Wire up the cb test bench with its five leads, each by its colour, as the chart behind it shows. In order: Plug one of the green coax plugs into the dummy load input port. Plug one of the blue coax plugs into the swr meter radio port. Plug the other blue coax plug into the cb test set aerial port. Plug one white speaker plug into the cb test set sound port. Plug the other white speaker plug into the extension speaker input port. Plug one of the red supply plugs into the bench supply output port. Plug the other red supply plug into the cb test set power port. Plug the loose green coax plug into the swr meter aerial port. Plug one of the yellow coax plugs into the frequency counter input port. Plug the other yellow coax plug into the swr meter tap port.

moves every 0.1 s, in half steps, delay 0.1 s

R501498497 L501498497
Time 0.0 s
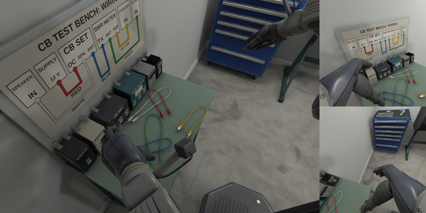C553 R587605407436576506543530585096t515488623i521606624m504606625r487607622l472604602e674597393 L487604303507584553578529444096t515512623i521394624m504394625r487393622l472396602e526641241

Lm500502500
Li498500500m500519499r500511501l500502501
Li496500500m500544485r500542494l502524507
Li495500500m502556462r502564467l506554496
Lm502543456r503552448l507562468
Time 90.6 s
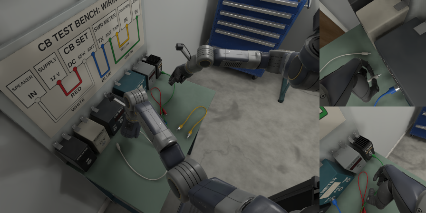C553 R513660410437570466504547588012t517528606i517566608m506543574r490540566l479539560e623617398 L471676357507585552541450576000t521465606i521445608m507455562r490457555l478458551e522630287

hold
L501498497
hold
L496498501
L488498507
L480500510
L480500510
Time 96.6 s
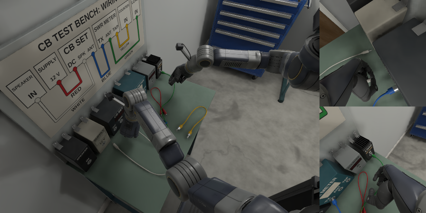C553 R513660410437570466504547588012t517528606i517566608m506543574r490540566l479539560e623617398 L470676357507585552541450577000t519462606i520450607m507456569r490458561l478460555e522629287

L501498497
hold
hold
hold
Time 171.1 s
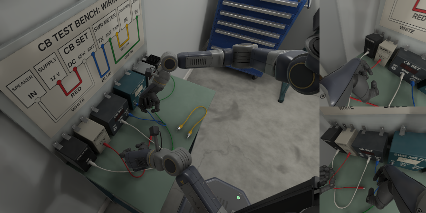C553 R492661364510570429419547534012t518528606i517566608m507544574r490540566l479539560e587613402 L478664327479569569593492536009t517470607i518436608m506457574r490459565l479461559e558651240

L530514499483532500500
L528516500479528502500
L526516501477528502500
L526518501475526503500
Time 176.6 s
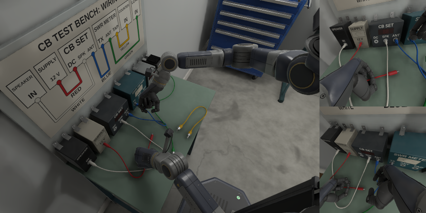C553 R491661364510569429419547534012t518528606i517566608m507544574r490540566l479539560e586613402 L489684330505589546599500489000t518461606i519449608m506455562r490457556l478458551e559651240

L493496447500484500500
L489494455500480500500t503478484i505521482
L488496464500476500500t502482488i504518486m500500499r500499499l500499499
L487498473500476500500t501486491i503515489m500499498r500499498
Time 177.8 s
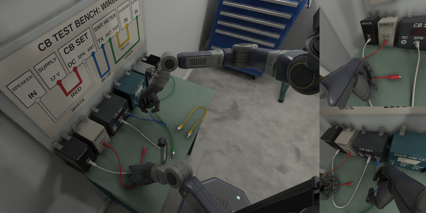C553 R491661364510570429419547534012t518528606i517566608m507544574r490540566l479539560e586613402 L484684315490589545598500521000t518463606i520444607m506457568r490458559l478459553e564650236

Lt500503500i499496500r500499503l500500502
Lr500500502l500500502
hold
Lr500500501
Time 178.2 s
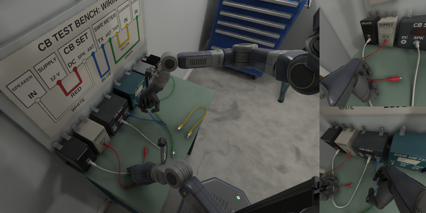C553 R491661364510570429419547534012t518528606i517566608m507544574r490540566l479539560e586613402 L484684315490589545598500521011t517471606i517435607m507457574r490460565l478460558e564650236

L500496500l500500501
L500486500
L501472497l501501501
L501456497
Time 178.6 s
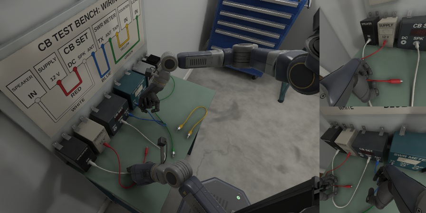C553 R491661364510570429419547534012t518528606i517566608m507544574r490540566l479539560e586613402 L484682315491589545598500521010t517471606i517435607m507457574r490460566l478460559e564650236

L502450499
L502458499
L502470499
L501482497
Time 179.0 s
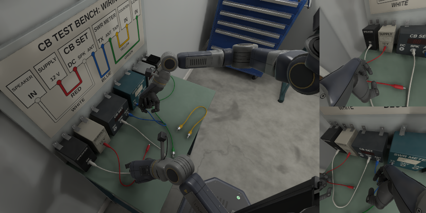C553 R492661364510570429419547534012t518528606i517566608m507544574r490540566l479539560e586613402 L484673315490589545598500521010t517471606i517435607m507457574r490460566l479461559e562650238

L501494497
hold
hold
R509498514 L503494503504506500500
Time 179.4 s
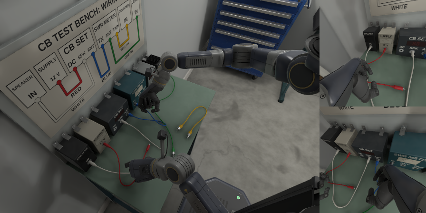C553 R491661364510570429419547534012t518528606i517566608m507544574r490540566l479539560e586613402 L484671315491589545598500521010t517471606i517435607m507457574r490460566l479461559e562650238

R518498532 L505488507510512503500
R530498551 L506486511514516503500
R537500563 L509490514520518503500
R538500567e533494509 L510492515524522502500
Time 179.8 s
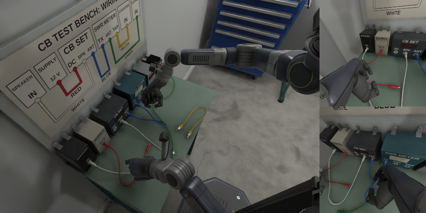C553 R496660373510570429419547534012t518528606i517566608m507544574r490540566l479539560e590613402 L485669317494585553599500512010t517471606i517435607m507457574r490460566l479461559e564650237

R537498563e529490508 L511494517522524500500
R527498549e521492505 L510498522513528501500
R518500532 L511504524504530500500
R510500515 L510508522494528500500
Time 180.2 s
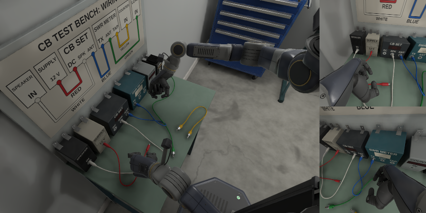C553 R503661385510570429418547534012t518528606i517566608m507544574r490540566l479539560e597612404 L487668322505578563600500492010t517471606i517435607m507457574r490460566l479461559e568649235

L512512519484526504500
L511518517481524505500
L510522515481522505500
L507524512486516503500
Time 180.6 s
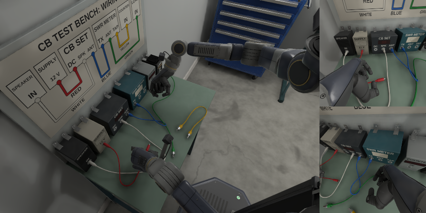C553 R503661387510569429419547534012t518528606i517566608m507544574r490540566l479539560e598612404 L490672327514584552596500473010t517471606i517435607m507457574r490460566l479461559e563650238

L505522507493512503500
L503514503496506501500
L502504499
hold
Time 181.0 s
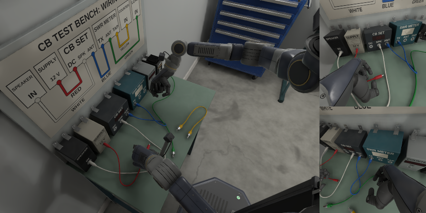C553 R503661387510570429419547534012t518528606i517566608m507544574r490540566l479539560e598612404 L491676328516587546594500466010t517471606i517435607m507457574r490460566l479461559e560650240

hold
L498512511
R501498497 L494524524500498500500
L496528523
L497526514
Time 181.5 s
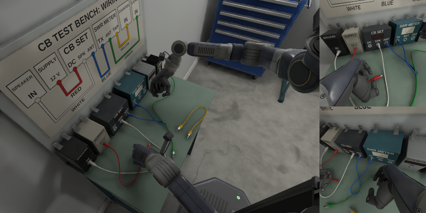C553 R503661387510570429419547534012t518528606i517566608m507544574r490540566l479539560e598612404 L490678330516587546594500467010t517471606i517435607m507457574r490460566l479461559e558651241

L498524507
L500522500
L501514497500498500500
hold
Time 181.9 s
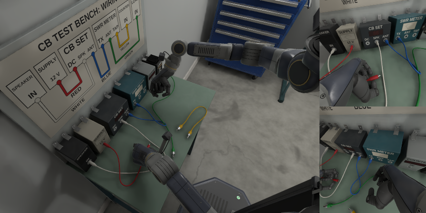C553 R503661387510570429419547534012t518528606i517566608m507544574r490540566l479539560e598612404 L489684334516587546594500467010t518471606i518435607m507457574r490460566l479461559e557651242

Li500500501
hold
Lt499496501i500503501
Li500504501
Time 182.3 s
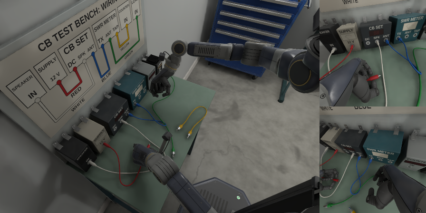C553 R503661387510570429419547534012t518528606i517566608m507544574r490540566l479539560e598612404 L489684333515587546595500468010t518471606i518435607m507457574r490460566l479461559e557651242

Li500505500
Lt500497500i501505500
Li501505500
Li501505500
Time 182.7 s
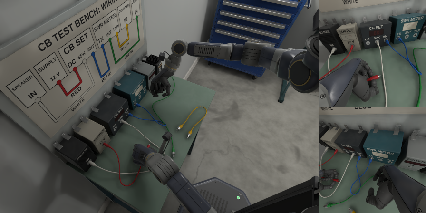C553 R503661387510570429419547534012t518528606i517566608m507544574r490540566l479539560e598612404 L489684334515587546595500468004t518467606i518440608m507457574r490460566l479461559e557651242

Li500505500
L503504497t500493496i501508496m500500499r500500499l500500499
Lt501483491i503515490m500500497r500500497l500500497
Lt503477485i505520484
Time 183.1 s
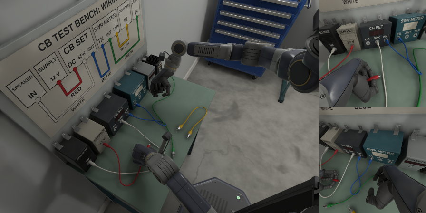C553 R503661387510570429419547534012t518528606i517566608m507544574r490540566l479539560e598612404 L489684334515587546595500468001t518466606i519444608m507457574r490460566l479461559e557651242

Lm500500497r500500497
Lt503477485i505521485m500500497r500500497l501499498
Li505521485m500500497r500500497l501499498
Lm500500497r500500497l501499498
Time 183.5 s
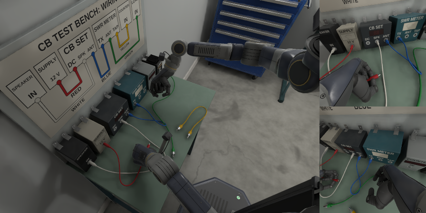C553 R503661387510570429419547534012t518528606i517566608m507544574r490540566l479539560e598612404 L489684334515587546595500468000t519464605i519444607m507456570r490460562l479461556e557651242

Lt502478485m500500497r500500497l500500498
hold
Li505522484m500500497r500499497l500500498
hold
L503502497
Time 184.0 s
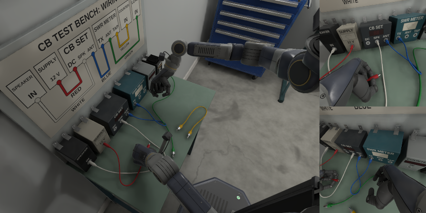C553 R503661387510570429419547534012t518528606i517566608m507544574r490540566l479539560e598612404 L489684334515587546595500468000t518464605i519444607m507456565r490460558l479460553e557651241

L503492497m500499498r499499499l500499499
L503482497
L501472497t502479486i505520484r499499499
L501470497t501483490i504517488m500499499r500499499l500499499
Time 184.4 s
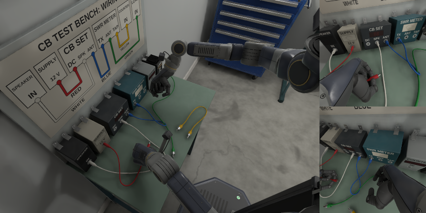C553 R503661387510570429419547534012t518528606i517566608m507544574r490540566l479539560e598612404 L489682333516588546595500468000t518464606i519444608m507455563r490459557l478459551e557651242

L499470498t501488493i503513491m500499498r500499498l500499498
L499476498t500490494i502511493m500499499
L501484497r500498499
Lm500500501r500499500l500500501
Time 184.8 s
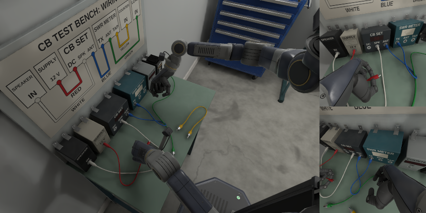C553 R503661387510570429419547534012t518528606i517566608m507544574r490540566l479539560e598612404 L489676333515588546595500468000t518465606i522445608m507454561r490458555l478458550e556651242

hold
hold
Lt504489494
R507498506 L499498498500496500500
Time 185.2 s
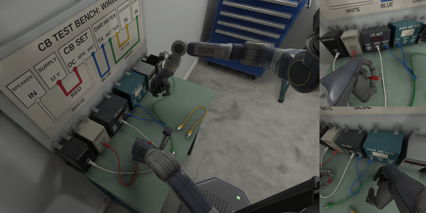C553 R503661387510570429419547534012t518528606i517566608m507544574r490540566l479539560e598612404 L489676333516588546595500468000t515464606i525446607m507454562r490457555l478458551e556651242

R516498524 L496494501497490499500
R527498548 L495490504494482496500
R538500567 L494490502491472493500t505489494
R544498577e518488508 L493490503491466493500
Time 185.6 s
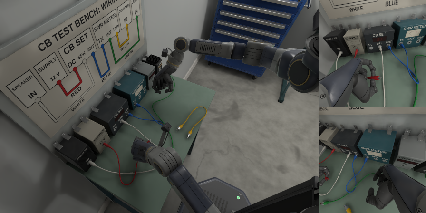C553 R507661394510570429419547534012t518528606i517566608m507544574r490540566l479539560e600612404 L488675334513589545598497478000t516464606i525446607m507454562r490457555l478458551e554651244

R547498583e514482510 L491492504491464493500
R546498581e507484508 L493492503492466490500
R544498577e500486506 L493492503492466490500
R538498565e497484508 L491496504492464490500t505488493i496511493
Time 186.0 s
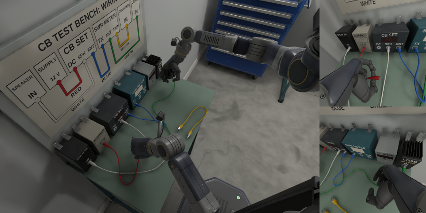C553 R517661413510570429418547534012t518528606i517566608m507544574r490540566l479539560e603609405 L486673335508591541599490505000t517465606i525446607m507454562r490457555l478458551e548651249

R529498547 L491496504494464489500
R517498528 L493496503493466488500
L493496503495466487500i499511494
L491498504495466487500
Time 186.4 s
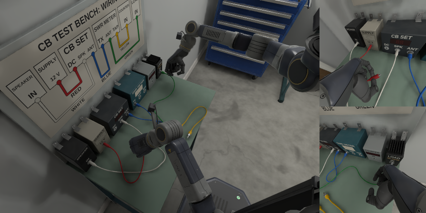C553 R522661422510570429418547534012t518528606i517566608m507544574r490540566l479539560e603607407 L484673336505592538594483528000t519465606i522445608m507454562r490457555l478458551e541649257

L489498504495466487500t503489494i501510494
L489498506498466488500i502509495
L489498506499466487500i501510494
L489500504499466485500i497512491
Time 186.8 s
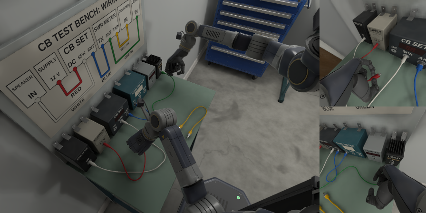C553 R522661422510570429419547534012t518528606i517566608m507544574r490540566l479539560e603607407 L482673338503593537580475555000t521465606i523445608m507454562r490457555l478458551e535646266

L489500504499464487500t501489495i500511492
L487500505501464487500
L487500505503466486500i502509495
L486502508504466488500
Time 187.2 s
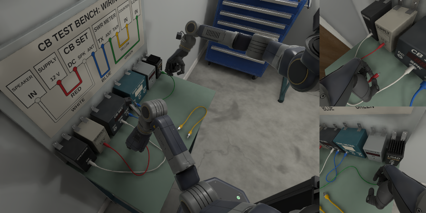C553 R522661422510570429419547534012t518528606i517566608m507544574r490540566l479539560e603607407 L479673339503592538559467574000t522464606i519445608m507454562r490457555l478458551e532641274

L484504508504466488500
L480504510506466487500
L478504510506466489500
L475506512506466489500
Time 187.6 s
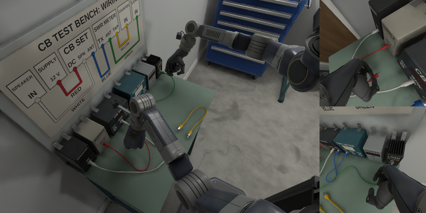C553 R522661422510570429419547534012t518528606i517566608m507544574r490540566l479539560e603607407 L474674342501591542535460585000t522464606i519444608m507454562r490457555l478458551e528637281

L473508513507468491500
L473508513508472493500t500490495i502510494
L478508510506478493500
L485504506505486496500
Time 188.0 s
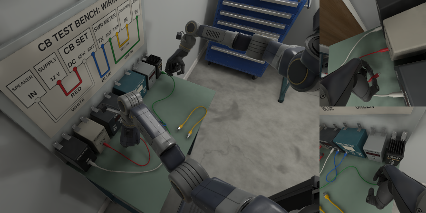C553 R522661422510570429419547534012t518528606i517566608m507544574r490540566l479539560e603607407 L468676346497588547512454588000t522464606i521444608m507454562r490457555l478458551e524631287

Lt500490495i500512492
hold
hold
Li502510494
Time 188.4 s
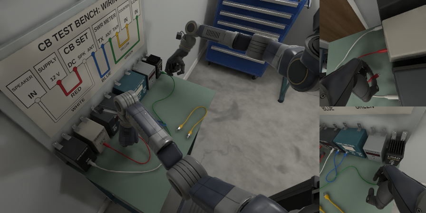C553 R522661422510570429419547534012t518528606i517566608m507544574r490540566l479539560e603607407 L467676346496588548508453588000t521464606i519445608m507454562r490457555l478458551e523629288

hold
hold
L500498496
hold
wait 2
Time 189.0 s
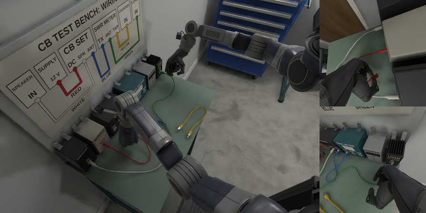C553 R522661422510570429419547534012t518528606i517566608m507544574r490540566l479539560e603607407 L467676346496588548508453588000t521464606i519445608m507454562r490457555l478458551e523629288

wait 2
L501498497501512504500
L499498498505524509500
L497498497507530512500t499490495i502511493
L497498497508532514500
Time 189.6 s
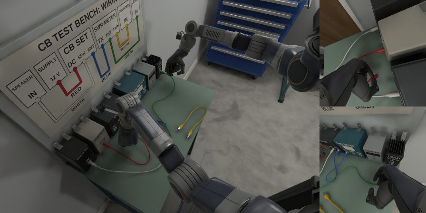C553 R522661422510570429419547534012t518528606i517566608m507544574r490540566l479539560e603607407 L467676346498587550520451585000t521464606i519445608m507454562r490457555l478458551e524631286

L497498499508532514500e503522469
L497500499509530514500i498511491
L497500499509528512500
L497500499505524509500t503489494i498511492
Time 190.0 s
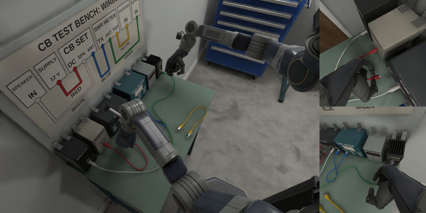C553 R522661422510570429419547534012t518528606i517566608m507544574r490540566l479539560e603607407 L466676346502584555544450575000t518465606i523445608m507454562r490457555l478458551e525636280

L499498498502514506500
Li501511493
Li502510494
hold
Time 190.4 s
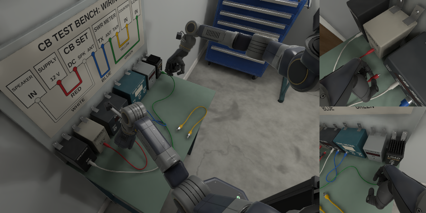C553 R522661422510570429419547534012t518528606i517566608m507544574r490540566l479539560e603607407 L466676347504583556552451569000t520465606i519445608m507454562r490457555l478458551e526638277

L499498496
L490500502
L481500507
L478498509
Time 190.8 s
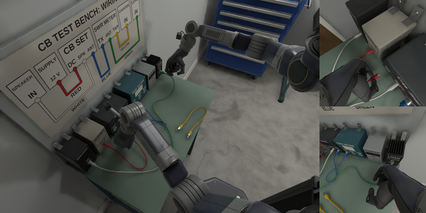C553 R522661422510570429419547534012t518528606i517566608m507544574r490540566l479539560e603607407 L464676347504583556552451570000t520465606i519445608m507454562r490457555l478458551e526637277

L481498505
L488498502
hold
hold
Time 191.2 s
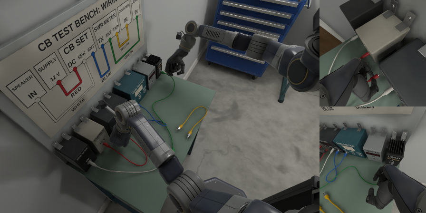C553 R522661422510570429419547534012t518528606i517566608m507544574r490540566l479539560e603607407 L461676349504583556552451570000t520465606i519445608m507454562r490457555l478458551e523635280

hold
L496500501
L493500505
L491498505
L493498503
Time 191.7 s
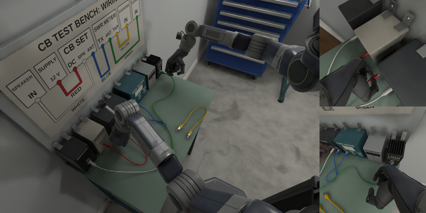C553 R522661422510570429419547534012t518528606i517566608m507544574r490540566l479539560e603607407 L460676350504583556552451570000t520465606i519445608m507454562r490457555l478458551e522634280

L494498500
L492498501t501488494i503511492
Lt501486492i503514490
Lt502483491i504516489
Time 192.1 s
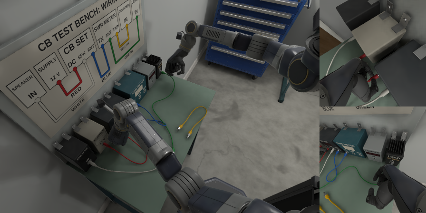C553 R522660422510570429419547534012t518528606i517566608m507544574r490540566l479539560e603607407 L459677350504583556552451570000t519465606i519445608m507454562r490457555l478458551e521633281

Lt502481489i504518487
Lt503479487i505519485
L496496501t503477485i505521483
hold
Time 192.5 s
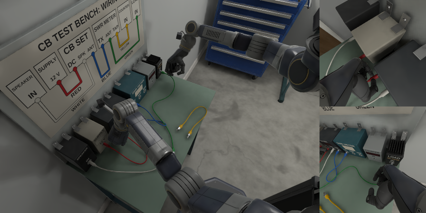C553 R522661422510570429419547534012t518528606i517566608m507544574r490540566l479539560e603607407 L459677350504583556552451570000t518464606i519445608m507454562r490457555l478458551e521633281

L495496504
L492494507
L490494508
L488494509
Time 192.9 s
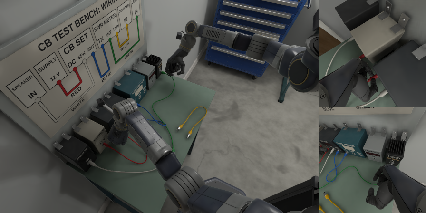C553 R522660422510570429419547534012t518528606i517566608m507544574r490540566l479539560e603607407 L458677351504583555552451570000t518464606i519444608m507454562r490457555l478458551e521632282

L486494509
L485494512
L483494513
L485492510
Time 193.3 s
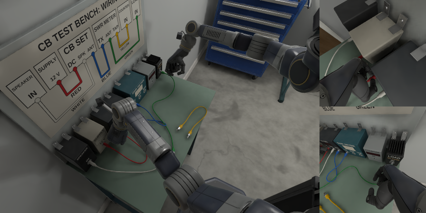C553 R522660422510570429418547534012t518528606i517566608m507544574r490540566l479539560e603607407 L457677352504583555552451570000t517463605i519444608m507454562r490457555l478458551e520631283

L486490508
hold
L488492509
hold
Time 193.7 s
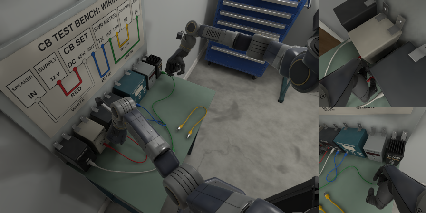C553 R522660422510570429419547534012t518528606i517566608m507544574r490540566l479539560e602607407 L457676352504583555551451570000t516463605i519444608m507454562r490457555l478458551e519630284

hold
L493494505
L498496501
L503496497
L506498493
hold
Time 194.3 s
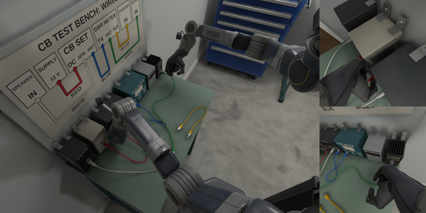C553 R522661422510570429419547534012t518528606i517566608m507544574r490540566l479539560e602607407 L457676352504583556552451570000t517463606i519444608m507454562r490457555l478458551e520632283

R502496495 L505496496
hold
hold
L497498499
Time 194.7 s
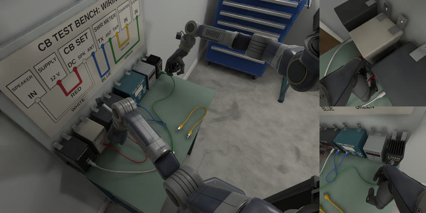C553 R522661422510570429419547534012t518528606i517566608m507544574r490540566l479539560e603607407 L457676351504583556552451570000t518463606i519444608m507454562r490457555l478458551e521632282

L492498501
L490498502
Lt502483489i504517488
L495498498t501494497i501507497
